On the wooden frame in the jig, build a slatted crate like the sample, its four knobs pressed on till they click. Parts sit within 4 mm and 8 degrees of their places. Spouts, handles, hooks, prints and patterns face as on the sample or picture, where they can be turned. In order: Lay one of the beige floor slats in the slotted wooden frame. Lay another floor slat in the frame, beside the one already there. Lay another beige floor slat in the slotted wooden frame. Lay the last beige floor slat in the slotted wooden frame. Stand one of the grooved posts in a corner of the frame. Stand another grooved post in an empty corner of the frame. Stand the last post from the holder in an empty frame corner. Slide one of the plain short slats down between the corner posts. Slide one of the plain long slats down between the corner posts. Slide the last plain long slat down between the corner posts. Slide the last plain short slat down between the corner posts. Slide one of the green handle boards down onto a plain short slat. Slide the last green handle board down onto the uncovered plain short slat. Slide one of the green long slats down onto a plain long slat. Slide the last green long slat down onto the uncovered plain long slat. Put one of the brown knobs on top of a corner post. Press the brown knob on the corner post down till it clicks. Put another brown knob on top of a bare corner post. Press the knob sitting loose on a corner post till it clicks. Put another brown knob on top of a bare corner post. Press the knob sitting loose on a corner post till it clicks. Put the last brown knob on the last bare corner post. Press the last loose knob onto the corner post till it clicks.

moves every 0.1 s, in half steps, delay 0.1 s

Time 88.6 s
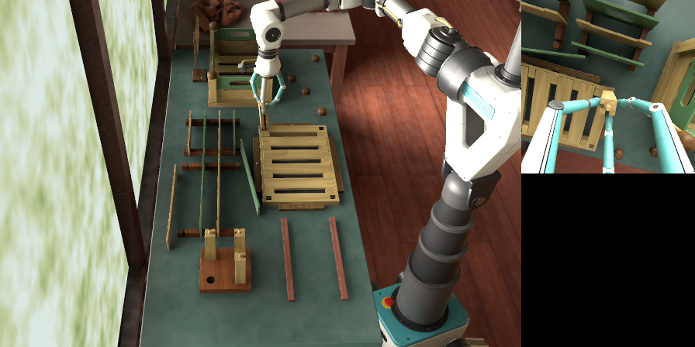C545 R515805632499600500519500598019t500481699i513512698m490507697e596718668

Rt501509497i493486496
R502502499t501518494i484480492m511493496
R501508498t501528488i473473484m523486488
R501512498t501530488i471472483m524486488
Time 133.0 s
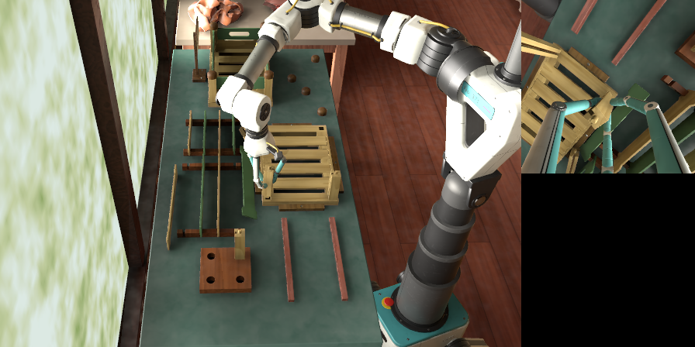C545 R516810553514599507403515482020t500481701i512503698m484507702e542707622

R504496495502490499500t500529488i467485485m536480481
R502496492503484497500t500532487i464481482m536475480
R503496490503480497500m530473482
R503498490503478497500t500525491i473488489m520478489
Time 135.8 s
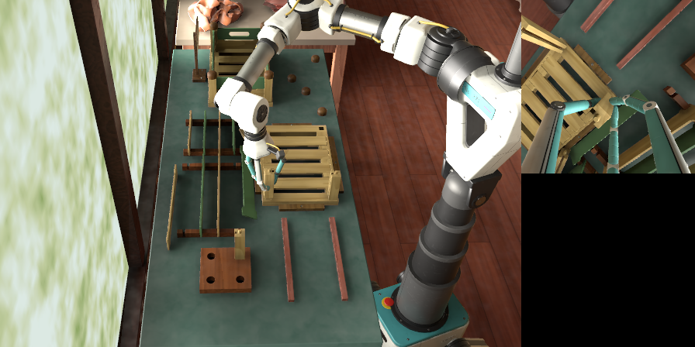C545 R516812552517598506407518468016t500481700i512501699m503512697e542709622

hold
hold
R504510501
R506518502
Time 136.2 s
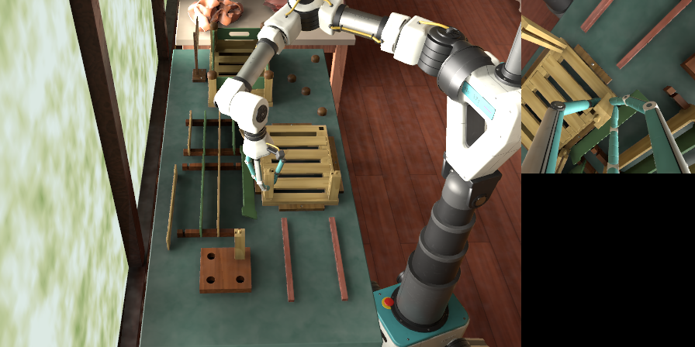C545 R516812552517598506407518468016t500481700i512501699m503512697e542709622

R505524504i463484481m522473484
R505530504e500508500
R505534504e497508495
R505538506
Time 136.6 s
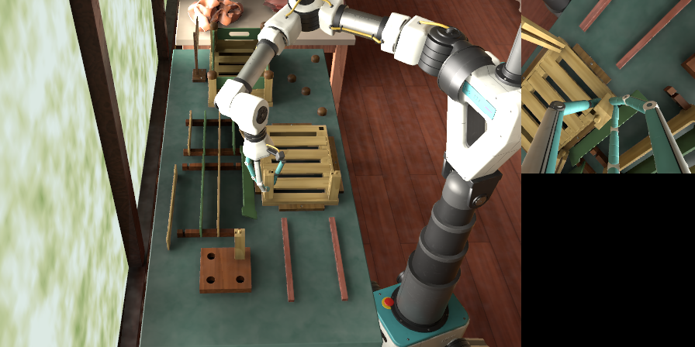C545 R516813552517598505407518468016t500482699i512501698m505513696e542710622

R505540506
R504540507
Rm518473487
hold
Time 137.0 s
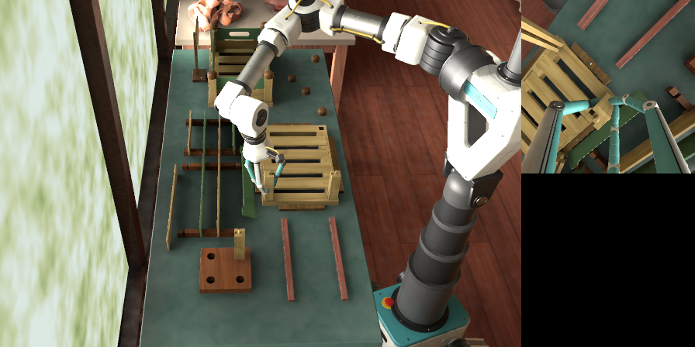C545 R516815552517598505407518469017t500482699i512500698m507512695e541710621

hold
R504518501502500501500t500524492i471489488m514480491
R502510499t500508498i490496497m505493498
R501506496t500499500i500500501m499500500
R502502499t500499500i501501500m498501500
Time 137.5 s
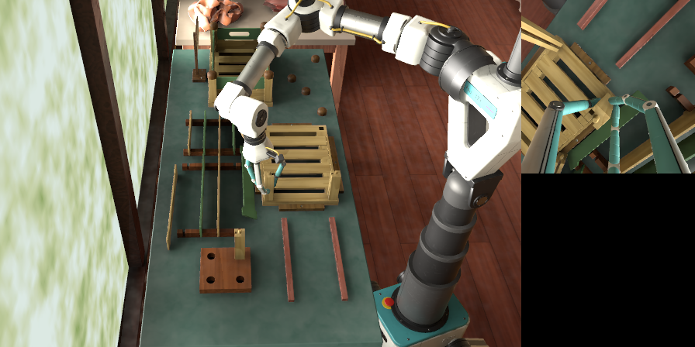C545 R516815552517598506407518469017t500481699i513499698m507512695e541710621

R502500499t500498500i501502500
R504496499t500498500i501502499m495502501
R506492500498500506500t500494501i505505500m491502502
R510484503497500510500t500486501i511511500m477504503
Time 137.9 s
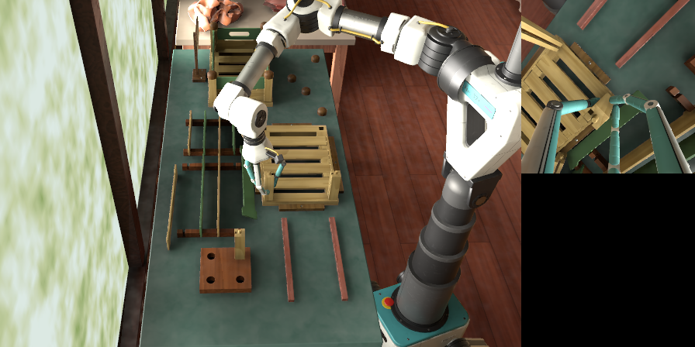C545 R516815552517598506407518469020t500480698i515501699m505513695e541710621

R515470505495500517500t500477501i514513501m471505504
R519454508494500521500t500477500i511511501m476503503
R521444508493500523500t500479500m486501501
R521442508494500521500t500481500i502503500
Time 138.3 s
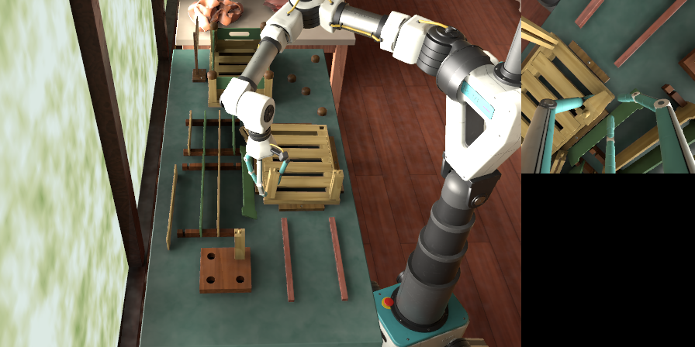C545 R516812552509600503406509469049t500468698i528514699m477518699e544708626

R517456505t500482501
Rt500483501m499500500
hold
Rt500484501
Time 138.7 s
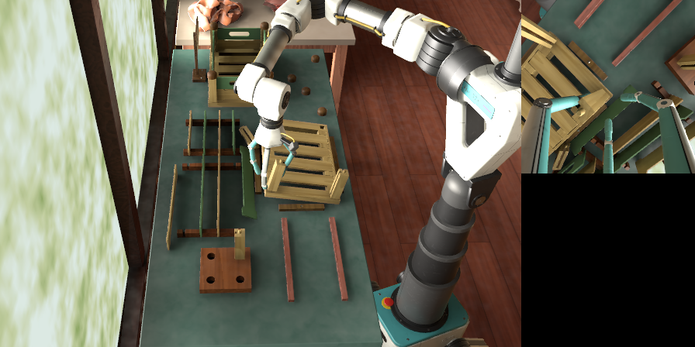C545 R517805553498600499405498469059t500461698i530517699m471517699e548705633

hold
R509496505t500484502
hold
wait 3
R508500502503498497500
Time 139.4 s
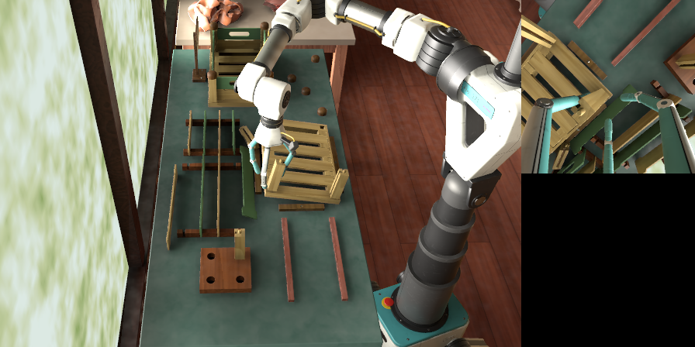C545 R517805553498600499405498469059t500461699i530517699m471517699e549705633

R504502501
R502504501502500499500
R501506498
R499506498t500485501
R499508498t500486501
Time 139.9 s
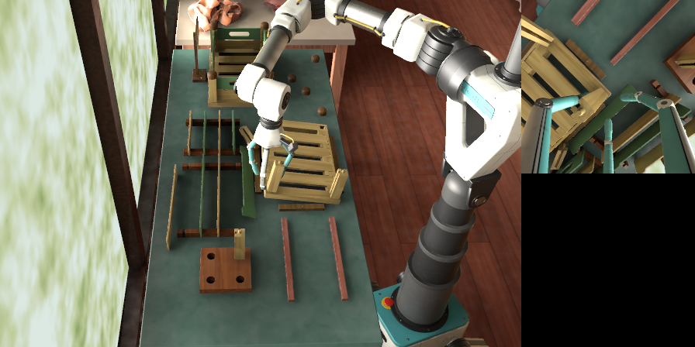C545 R516806552497600499405497469060t500459700i530517699m471517699e548706632

R499508498t500487501
R501508498t500489500
R500508500t500490500
R500508500t500491500
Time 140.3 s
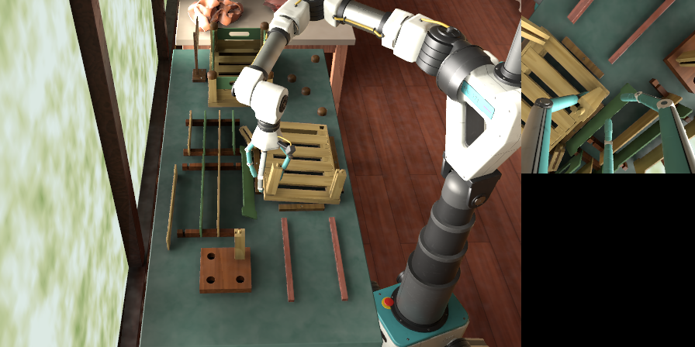C545 R514808552497600499405497469062t500456700i530517699m471517699e547707631

R500510500t500493500
R500510500t500494500
R500510500t500496500
R500508500
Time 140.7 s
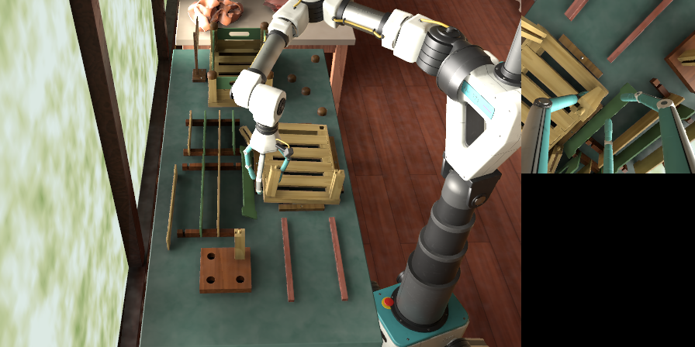C545 R513810552497600499405497469063t500455700i530517699m471517699e546708630

R498508499t500498499
R498508499t500499499
R499508498t500500499
R499506498t500501499
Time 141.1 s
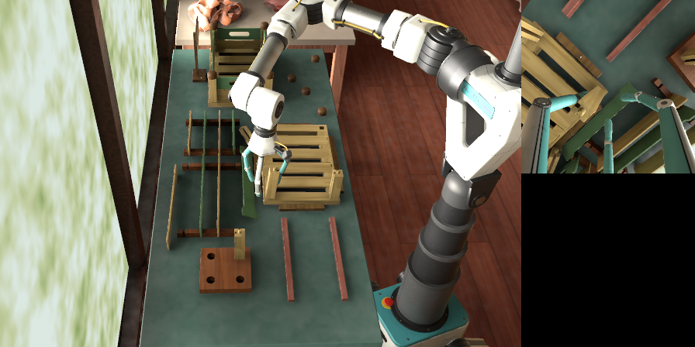C545 R513812552498600499405498469063t500455700i530517699m471517699e546708629

R501504498t500503500
Rt500504500
Rt500505500
R500500500499500502500t500505500
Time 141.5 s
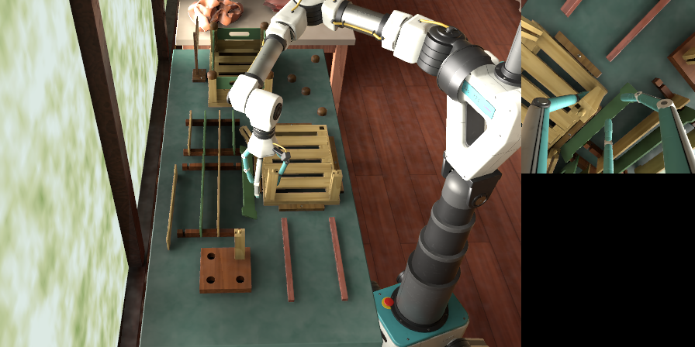C545 R512813552499600500405499469062t500455700i530517699m471517699e545709628

Rt500506500e501496502
Rt500507500
R501500498t500507500
hold
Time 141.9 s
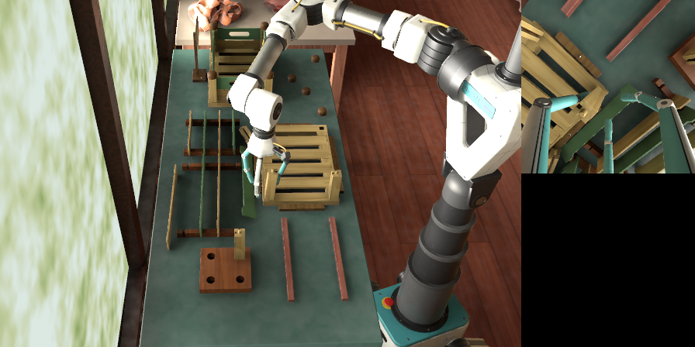C545 R512813552499600499405499469061t500458700i530517699m471517699e545708628

Rt500506499
Rt500506499
Rt500506499
hold
Rt500506499
hold
R501502498501500502500
R501506498t500507499
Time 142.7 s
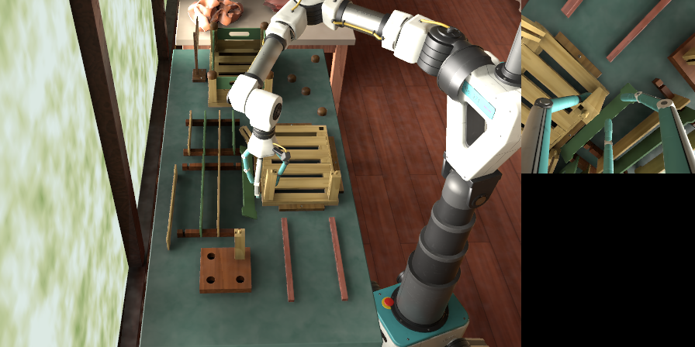C545 R512814551499600499405499469060t500460699i530517699m471517699e545708628

R501508498t500507500
R502512499499500502500
R504516501
R504520499
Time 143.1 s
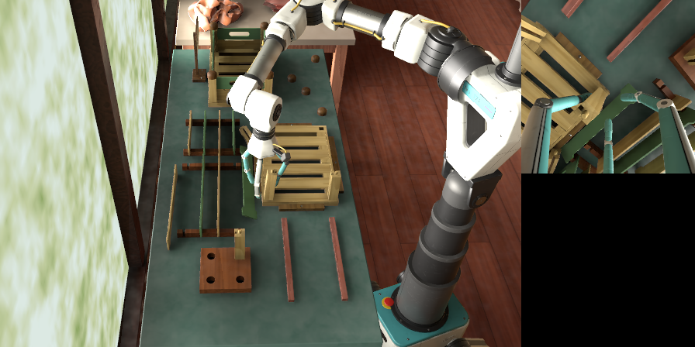C545 R513814551500600500405500469059t500461699i530517699m471517699e545708627

R506522500
R508524500
R508528500t500503501
R510528501
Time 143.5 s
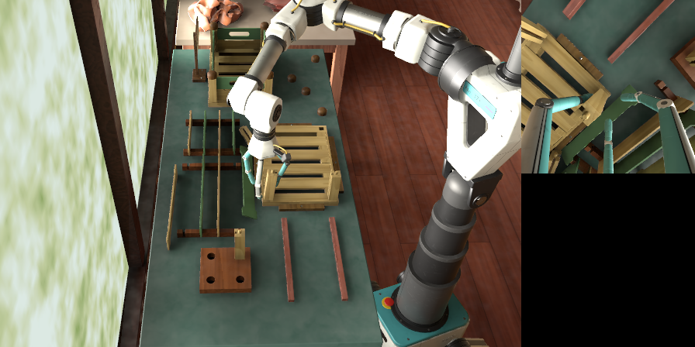C545 R514814551501600500405501469057t500464698i530517699m471517699e544709627

Rt500500502
R506526502t500498502
Rt500495503
Rt500494503
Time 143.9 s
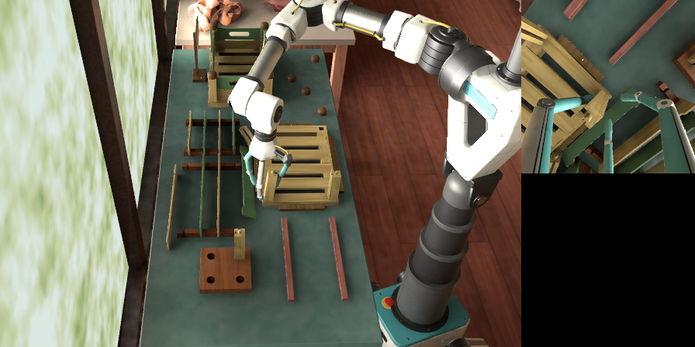C545 R514815551501600500405501469055t500467698i530517699m471517699e544709627

Rt500494502
hold
Rt500499499
Rt500502498
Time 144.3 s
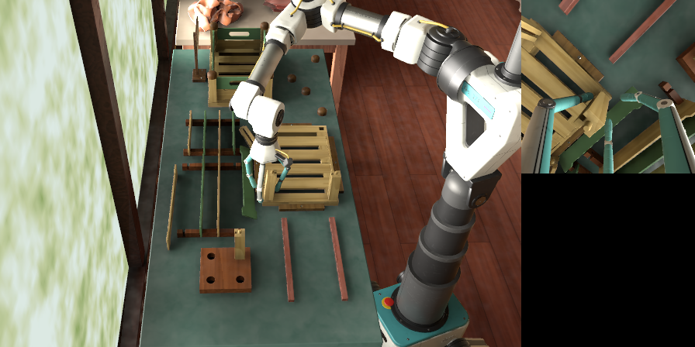C545 R514819552499600500405499469059t500460701i530517699m471517699e545710627

R502494499t500503498
Rt500504499
Rt500504500
hold
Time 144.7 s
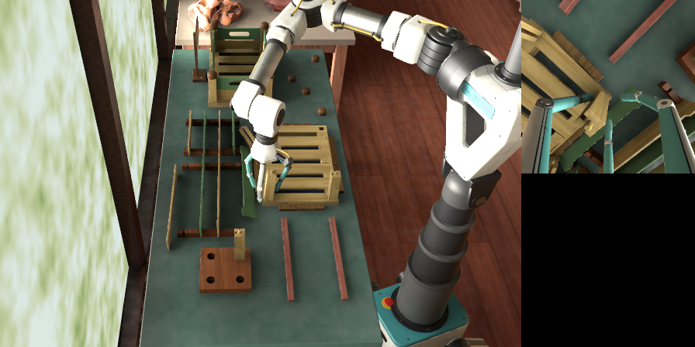C545 R514818552499600500405498469058t500463699i530517699m471517699e545710628

Rt500503500
Rt500503500
Rt500504500
R505496497
R511496497501500498500
R515490498
R517484499t500503499
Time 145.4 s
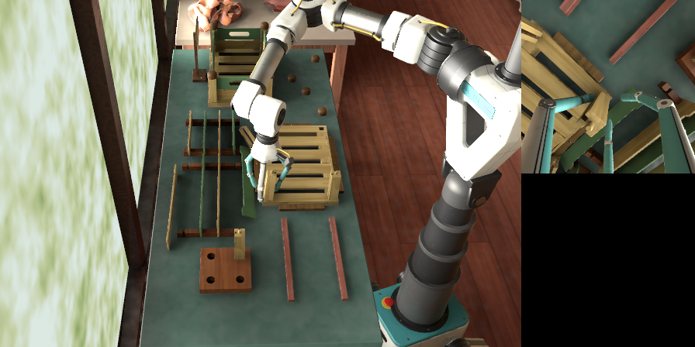C545 R515818551499600500405499469055t500466700i530517699m471517699e545710628

R515466500t500500499
R511446499t500498500
R509422498
R505408497
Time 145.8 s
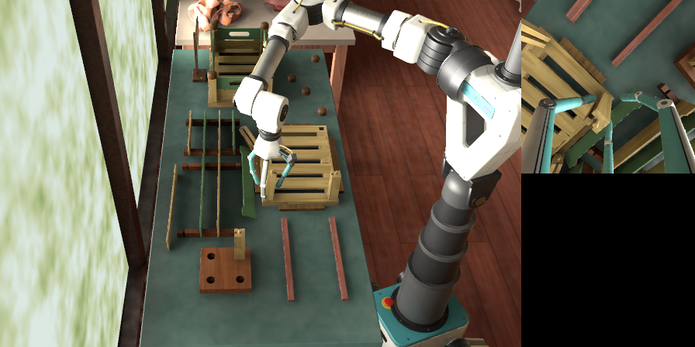C545 R517814552499600500405499469055t500467699i530517699m471517699e546708629

R504402499e514464515
R504406499
R504426499
hold
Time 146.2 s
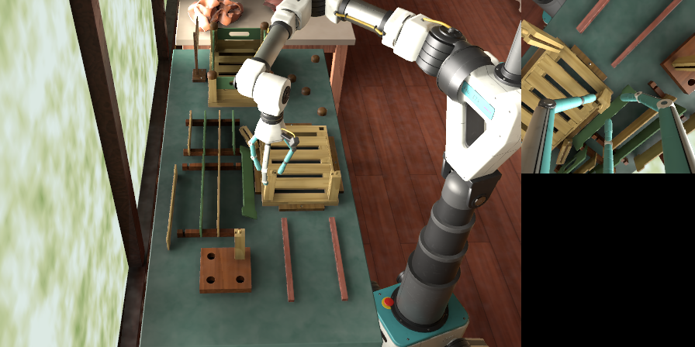C545 R517797551499600500405499469056t500466699i530517699m471517699e549701632

R504482499
hold
hold
hold
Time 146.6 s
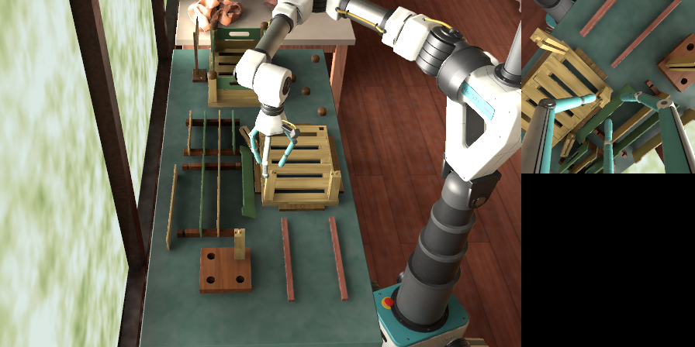C545 R518793552499600500405499469056t500466699i530517699m471517699e549701633

R502498499
hold
R502500499
hold
hold
R502498499
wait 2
R508500507t500503500i497499500m502498500
R513504512t500509500i492496500m507495500
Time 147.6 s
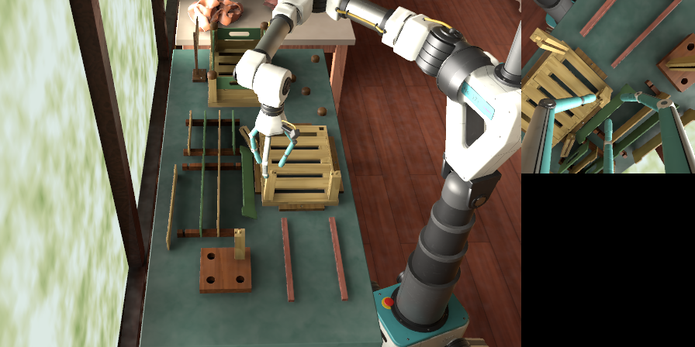C545 R518793552499600500405499469055t500466699i530517699m471517699e549701633

R514510515t500512500i490494500m510494500
R511514512t500512500i490494500m510494500
R507512506t500501500i499500500m501500500
Rt500505498i493497498m506497498
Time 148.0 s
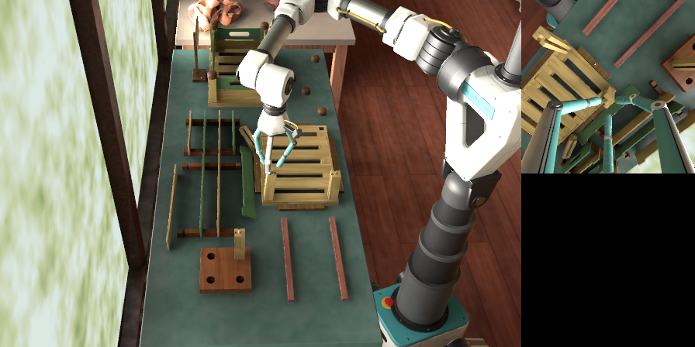C545 R519795554499600500405499469030t500479699i519511699m481511699e550702634

Rt500502500i498499500m501499500
Rt500504501i497498501m503498501
Rt500502501i498499501m501499501
Rt500501500i499499500m500500501
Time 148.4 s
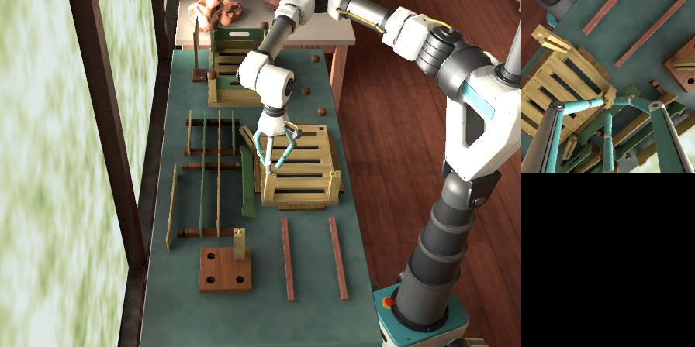C545 R519796554500600500405499469023t500482700i516509700m484509699e550702635

Rt500506498i493496498m507496498
R502500499t500503500i497498500m503499500
Rt500504500i497498500m504498500
R502502499t500502501i498499501m502499501
Rt500504500i497498500m503498500
